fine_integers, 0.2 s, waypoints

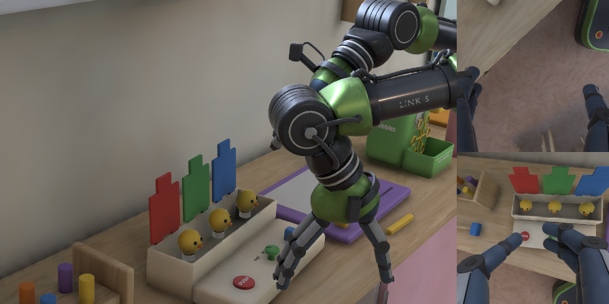R 639 11 272, 52 -19 -83, -46 -89 -8, 25, tips 0 -22 146, 12 20 147, -12 20 147. L 600 221 155, 0 0 -100, -100 0 0, 126, tips 0 75 145, 12 -74 147, -12 -74 147. Camera 910 1084 688, -16 -91 -38, -99 14 7
63917,1052,27174,28634,-7334,8867,2506,0,-2178,14555,1152,2038,14676,-1152,2038,14676,60005,22143,15466,22201,-22203,-19,12610,0,7519,14542,1151,-7410,14652,-1152,-7410,14652

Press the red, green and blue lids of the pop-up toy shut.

63935,1042,27203,28620,-7342,8864,2530,0,-2204,14562,1151,2124,14665,-1152,2124,14665,60031,22140,12834,22208,-22209,-15,12610,0,7519,14542,1152,-7410,14652,-1152,-7410,14652
